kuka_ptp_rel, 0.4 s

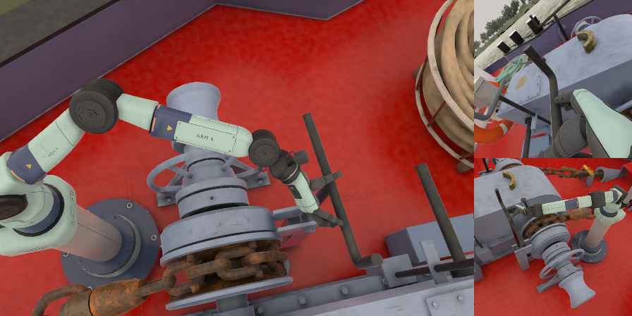R joints -14 62 -46 53 -8 29 146, 857 -191 980, 91 -9 -40, -22 -93 -29, 96, tips 15 -13 123, 20 109 123, 2 109 124, -13 106 122, -28 101 104. Camera 562 -376 1865, 7 36 -93, 98 -20 0

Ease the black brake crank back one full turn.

PTP_REL {A1 11.26, A2 -1.26, A3 19.66, A4 -5.25, A5 1.08, A6 -7.05, A7 -21.97}
GRIP(91.3)
SET_index({index_x 0.2, index_y -1.8, index_z 0.2})
SET_middle({middle_x 1.5, middle_y -1.9, middle_z 0.0})
